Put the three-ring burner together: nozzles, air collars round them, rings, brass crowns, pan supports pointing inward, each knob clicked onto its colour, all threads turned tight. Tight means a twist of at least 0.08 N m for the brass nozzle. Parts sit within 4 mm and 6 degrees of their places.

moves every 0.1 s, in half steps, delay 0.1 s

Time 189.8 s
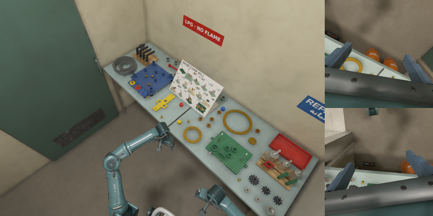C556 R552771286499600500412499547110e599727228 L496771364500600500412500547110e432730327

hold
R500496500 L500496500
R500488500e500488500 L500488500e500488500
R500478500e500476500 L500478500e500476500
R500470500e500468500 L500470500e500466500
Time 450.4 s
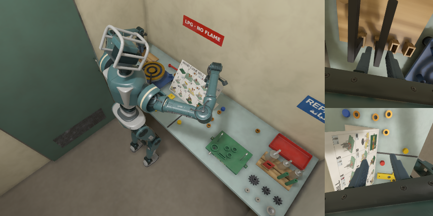C556 R575750453500600500454500411046e551712383 L443802627496600494568499426022e395726578

hold
hold
hold
L500494500
L502470501
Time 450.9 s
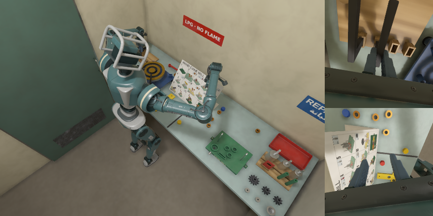C556 R575750453500600500454500411046e551712383 L443802627495600494568499426012e395726578

L503438500500502500500
L509412494500514500500
L515404487501528498500
L525428474501550498500
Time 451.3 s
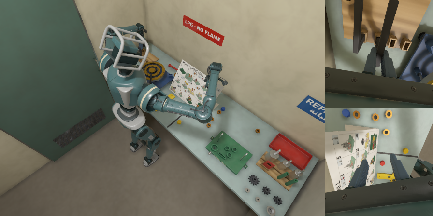C556 R575750453500600500454500411046e551712383 L444788626495600495562499421012e392720578

L532462464501570498500
L537482461500580497500e503484500
L537488461500580497500e503488500
L539488462500580497500e503494500
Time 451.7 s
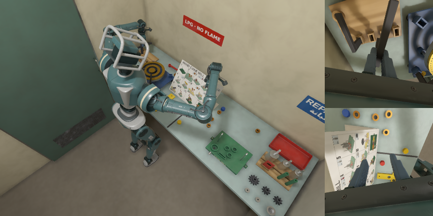C556 R575750453500600500454500411046e551712384 L451780618495600499513499401012e392717577

L537488461500580497500
L537488461500580497500
L539488459497580498500
L537488458497580498500
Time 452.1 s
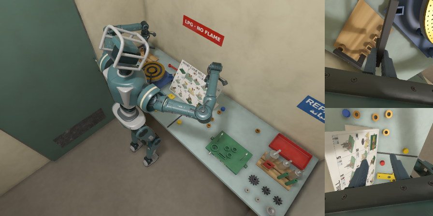C556 R575750453500600500454500411046e551712383 L459778610497600501452500412012e393716577

L537490458498580499500
L537490458498580499500
L536492459497578498500e517490501
L535500461497576498500
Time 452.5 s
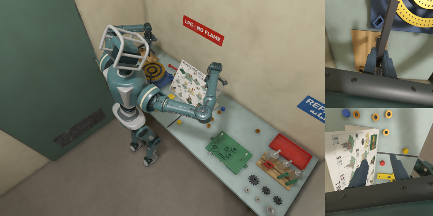C556 R575750453500600500454500411046e551712383 L467776600499600501410499456012e396715578

L532510464498570499500
L522528474497550500500
L515538484497532500500
L506526492500516500500
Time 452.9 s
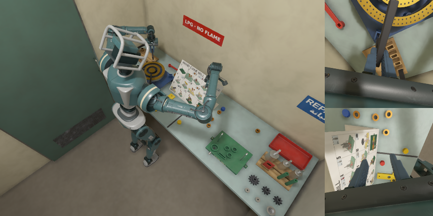C556 R575750453500600500454500411046e551712383 L473781593500600499400500500012e401717578

hold
hold
hold
hold
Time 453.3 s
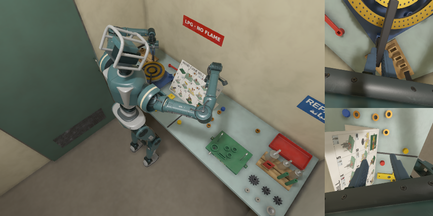C556 R575750453500600500454500411046e551712383 L474783593500600500400500505012e401718578

hold
L500500500
L497504500
L496508502
L496510502
L499510502
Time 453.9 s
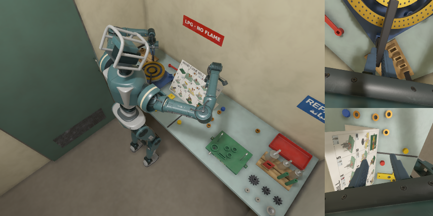C556 R575750453500600500454500411046e551712383 L473785593500600500400500505012e400718578

L500508500
L501508498
L500508497
L498508499
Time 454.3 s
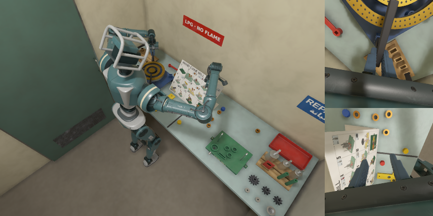C556 R575750453500600500454500411046e551712383 L473787593499600500400499504012e401719578

L500510500
L500510500498500499500
L501508498
L501508498
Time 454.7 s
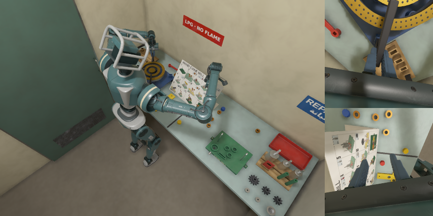C556 R575750453500600500454500411046e551712383 L473790593500600499400500504012e401720578

L501508498
L500508500
L500508500
L500510500
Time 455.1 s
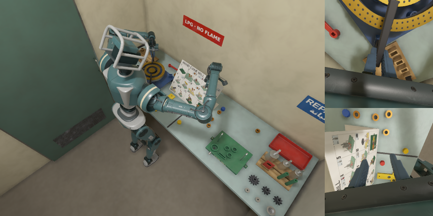C556 R575750453500600500454500411046e551712383 L473792593500600499400500504012e401721578

L501510498
L501508498
L501508498
L500508500
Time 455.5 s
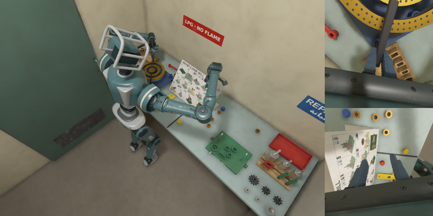C556 R575750453500600500454500411046e551712383 L473795593500600499400500504012e401722579

hold
hold
L500498500
hold
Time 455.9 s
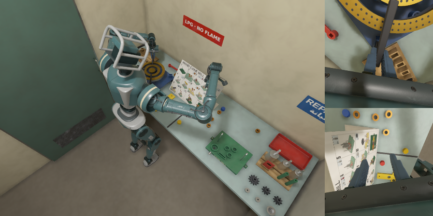C556 R575750453500600500454500411046e551712383 L473795593500600499400500504012e401722579

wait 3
L500500500500500500510
L500500500500500500508
hold
hold
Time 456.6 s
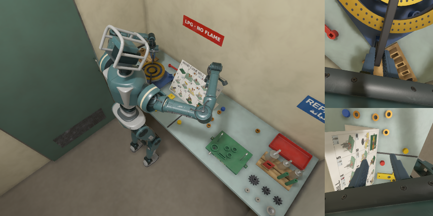C556 R575750453500600500454500411046e551712383 L473795593500600499400500504020e401723579

L500484500
L499450502500498500500
L489432512500482500500
L471442531503450500500
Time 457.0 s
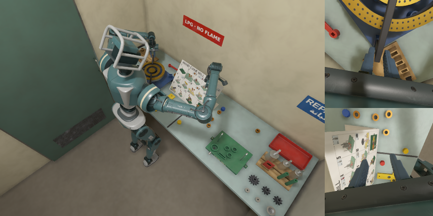C556 R575750453500600500454500411046e551712383 L473788594500600499400500502020e399719578

L458466546503428500500
L453492552502420501500
L452508554502418501500e481498498
L453516552503418502500
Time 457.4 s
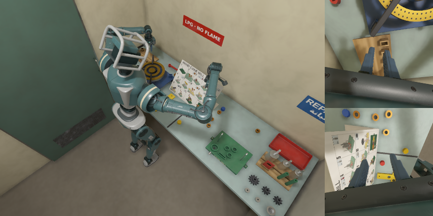C556 R574750453500600500454500411046e551712383 L464782604499600501414500450020e393718578

L453514552503418502500
L451514551500418503500
L451514551500418503500
L451514551500418503500
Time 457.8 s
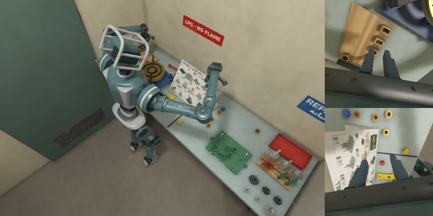C556 R575750453500600500454500411046e551712383 L453785615497600500461499408020e391720577

L452514549502420501500
L451512551500418503500
L452514549500420503500e510504503
L458512546500424503500e513502502
